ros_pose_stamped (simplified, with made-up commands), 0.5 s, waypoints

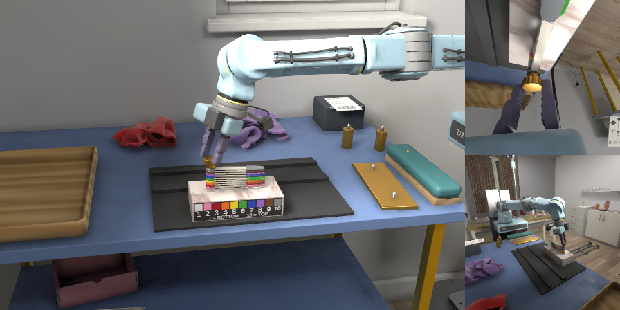R 835 145 131, 30 11 -95, -51 86 -6, 27. Camera 960 1059 547, -16 -90 -41, -99 17 1
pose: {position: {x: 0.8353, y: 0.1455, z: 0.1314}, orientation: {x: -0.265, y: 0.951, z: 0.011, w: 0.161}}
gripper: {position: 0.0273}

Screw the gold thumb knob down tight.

pose: {position: {x: 0.8300, y: 0.1471, z: 0.1293}, orientation: {x: -0.387, y: 0.910, z: 0.001, w: 0.147}}
gripper: {position: 0.0384}
